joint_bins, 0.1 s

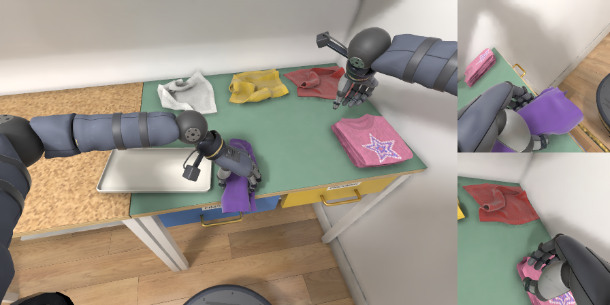R joints 99 40 -106 83 -116 76 -90, 663 -271 932, -1 8 -100, 76 -64 -6, 21, tips 15 29 124, 21 65 125, 4 65 126, -13 65 121, -28 67 110. L joints 73 36 -93 106 92 -48 -26, 424 9 816, -5 -1 -100, 1 100 -1, 53, tips 16 -13 125, 21 -81 125, 4 -81 125, -13 -80 122, -27 -78 109. Torso joints 643. Base. Head 5 52. Camera 125 6 1348, 61 5 -79, 9 -100 0

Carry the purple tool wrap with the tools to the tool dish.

128 128 128 128 128 128 128 55 128 128 128 128 128 128 128 128 128 128 128 128 128 128 128 128 128 128 128 128 128 128 101 128 128 128 128 128 128 128 128 128 128 128 128 128 128 128 128 128 128 128 128 128
